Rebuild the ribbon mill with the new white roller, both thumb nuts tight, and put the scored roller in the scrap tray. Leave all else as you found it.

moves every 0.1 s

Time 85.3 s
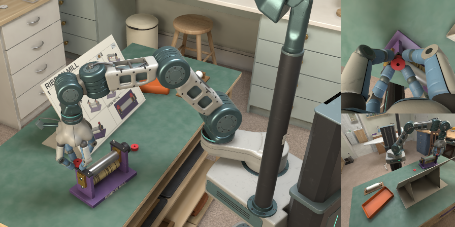C536 R439738514500600500573500568026t500478658i523500657m500523658r478500658e507668538

R500500501500487500500t500499500i495500500m500499500r501500499
R500500501500474500500t500503499i496500499m500495498r505500498
R500500500500459500500t500509496i490500495m500489494r512500494
R501500500500448500500t500513494i484500491m500482491r519500491
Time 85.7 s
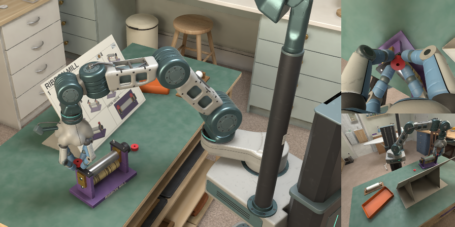C536 R438738514500600500544500590024t500478657i521500658m500521658r478500658e506669539

R501500500500443500500i483500491m500482490r520500490e499505506
R500499500500442500500r519500491
R500499500500441500500r518500491
R500499500500441500500
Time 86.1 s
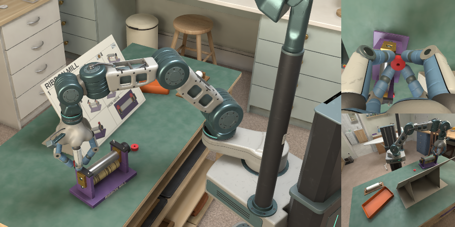C536 R438738514500600500461500592022t500479657i521500657m500520657r480500657e506670540

R501499500500442500500
R501499500500442500500
R501499500500442500500
R501499500500442500500
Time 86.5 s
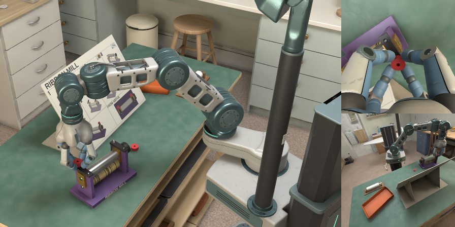C536 R438738514499600500405500531022t500479657i521500657m500520657r480500657e506671541

R501499500500441500500
R501499500501441500500
R501499500501442500500
R501499500500442499500e498506503
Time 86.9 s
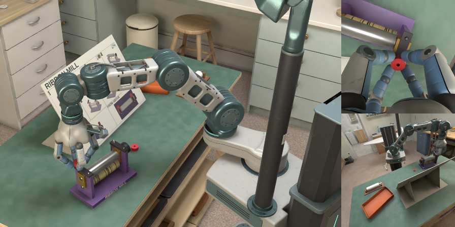C536 R438738514499600500415499448022t500479657i521500657m500521657r480500657e506672541

R501499501500442499500
R501499501500442500500
R501499500500442500500
R501499501500442500500
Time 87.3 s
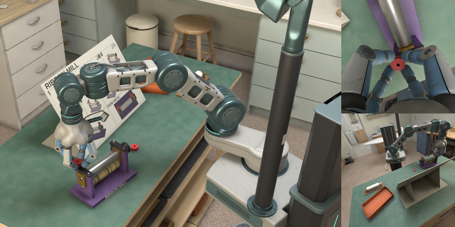C536 R438738514500600500484500401022t500479657i521500657m500521657r479500657e505675543

R501499501500442500500
R501499501500442500500e501499500
R500499500500442500500
R500499500500442500500
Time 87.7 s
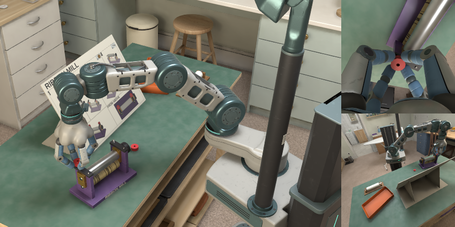C536 R439738514500600500564500423022t500479657i521500657m500520657r480500657e505675543

R500498501500442501500e500502500
R501498501500446501500
R501498500500465500500
hold
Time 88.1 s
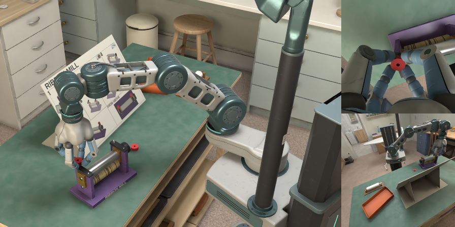C536 R439737514500600500599500485022t500479657i521500657m500520657r480500657e505676543

hold
hold
Rt500507497i489499494m499488495r513499494
Ri489499494m499488495r513499494
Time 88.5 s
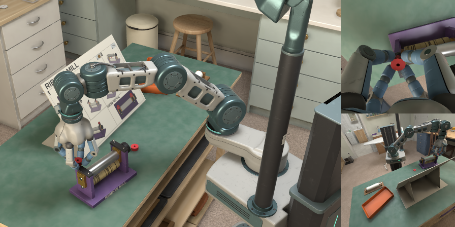C536 R439737514500600500599500486023t500479657i521500657m500521657r479500657e505676543

R501493500500504500500i489499494m499488495r513499494
R501482499500510500500i488499494m499488494r513499494e503490493
R507478489500523500500e506488488
R516485474500540500500t500508497i487499494m499487494r514499493e509494483
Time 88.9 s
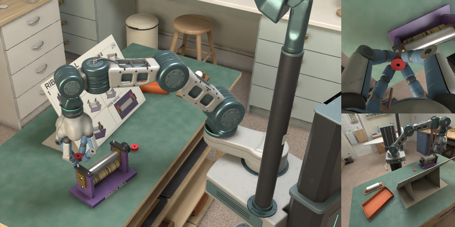C536 R441730511500600500592500462023t500479657i521500656m500521657r479500657e506673541

R521498465500551500500t500509496i486499493m499485493r516499492e510501484
R522511466500554500500t500511495i484499492m499484492r518499491e509510490
R521519468500555500500i483499492m499483492r518499491e508516491
R519521469500556500500i483499492m499483492r518499491
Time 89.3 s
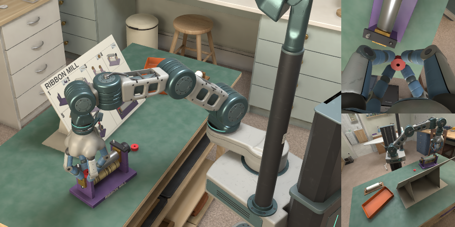C536 R450735497499600500537501407022t500479657i521500656m500520657r480500657e510676536

R518524470500556500500i483499492m499483492r518499491
R515531475499556499500i484499492m499483492r518499491
R512537481499556500500i484499492m499483492r518499491
R509542486500557500500i484499491m499483491r518499490
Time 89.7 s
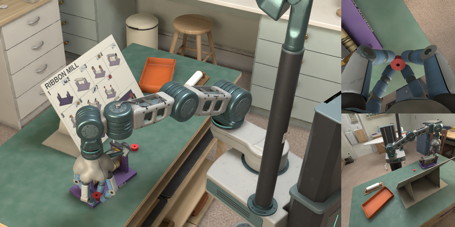C536 R456749487500600500456500410022t500479657i521500656m500520657r480500657e512691528

R507544489500553500500i484499491m499483491r518499490
R504543494500545500500i484499492m499483492r518499491
R502536498500533500500i484499492m499483492r518499491
R501525499500517500500i484498492m499483492r518498491
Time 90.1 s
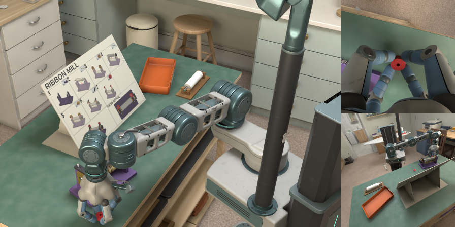C536 R458766485500600500413500451022t500479657i521500656m500520657r480500657e512708523

R500514500500506500500i484498492m499483491r518498491
R500505500i484498492m499483491r518498491
R500501500i484498492m499483491r518498491
Ri484498492m499483492r518498491
Ri484498492m499483492r518498491
Rt500506498i491499496m499491496r510499496
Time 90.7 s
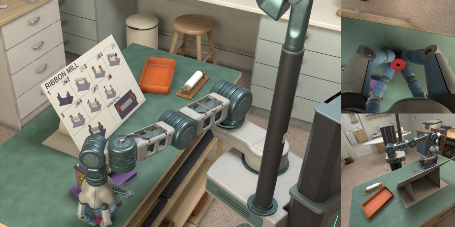C536 R458768485500600500412500453022t500479657i521500656m500520657r480500657e512712522

R500500500t500501500i499500500m500499500r501500500
R500499500t500498500i502500500m500502500r498500500
Rt500496500i504500500m500504500r496500500
R500494501500501500500t500492499i508500499m500508499r491500499
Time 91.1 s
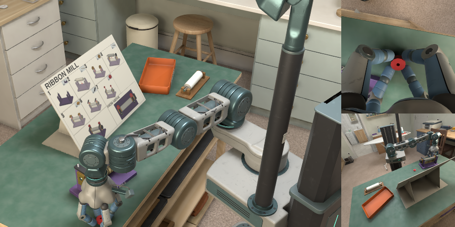C536 R458768485500600500412500453027t500476657i523500657m500523658r477500658e512711522

R500485501500502500500t500492500i508500500m500508500
R500473501500507500500t500496500i505500501r494500500
R499461501500517500500
R497452504500527500500
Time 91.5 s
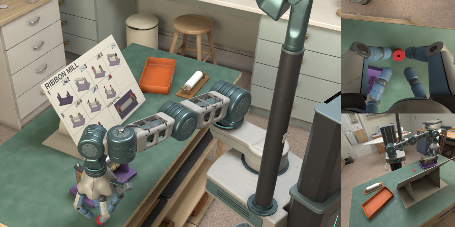C536 R457757485500600500406500465041t500470657i531500657m500530657r470500657e512701522

R495448510500534500500
R490451519500538500500
R485459529500540500500
R480472538501539499500
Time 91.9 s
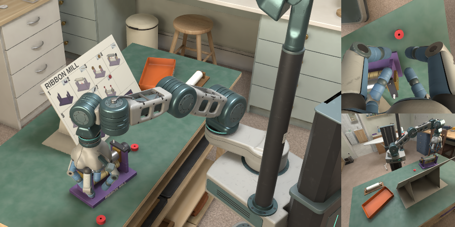C536 R453737493499600499402500518041t500470657i531500657m500531657r469500657e510681523

R477485544501536499500
R478496541501530500500
R484505530500522501500
R491508517500513500500
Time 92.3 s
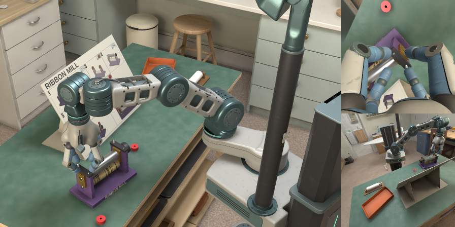C536 R444734509500600500419500559041t500470657i531500657m500531657r469500657e504678528

R496505508501505500500
hold
hold
hold
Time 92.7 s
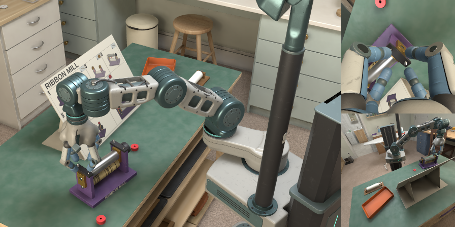C536 R443735511500600500422500563041t500470657i531500657m500531657r469500657e503679529

hold
R500508500t500488500i511500500m500511500r489500500
R500515500t500482500i518500500m500518500r482500500
R500517500
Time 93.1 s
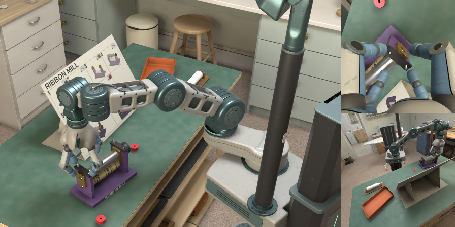C536 R443739511500600501422500562067t500456657i542500658m500542658r457500658e503682529

R500513500t500492500
R500508500
hold
hold
Rt500505500i494500500m500494500r505500500
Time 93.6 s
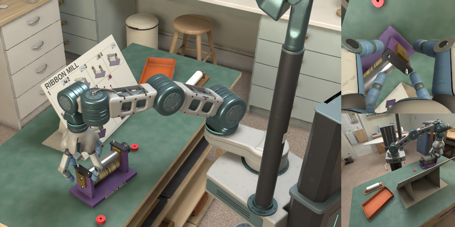C536 R443742511500600501422500562077t500452657i548500658m500548658r452500657e502686529

Rt500501500i498500500m500498500r502500500
Rt500505499i490500498m500490498r510500498
Rt500511498i483500496m500483496r518500496
Rt500515496i478500493m500478493r523500493
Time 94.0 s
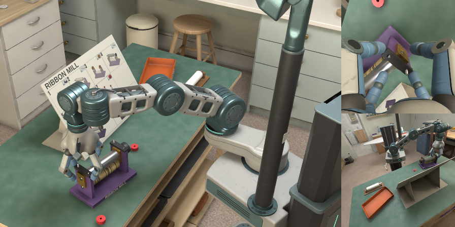C536 R443742511500600501422500562064t500458656i539500656m500541657r461500656e502686529

Rm500481494r517500495
Rt500515496i488500496m500478493r512500496
Ri494500499r505500499
hold
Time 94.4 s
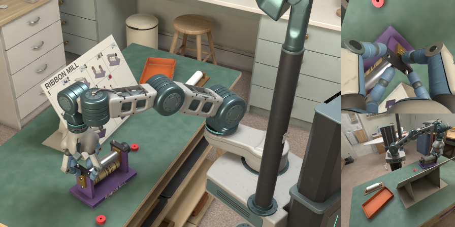C536 R443742511500600500422500562062t500459656i521500651m500540657r479500650e502686529

Rm500477493
R500498500
R500489500
R502481498
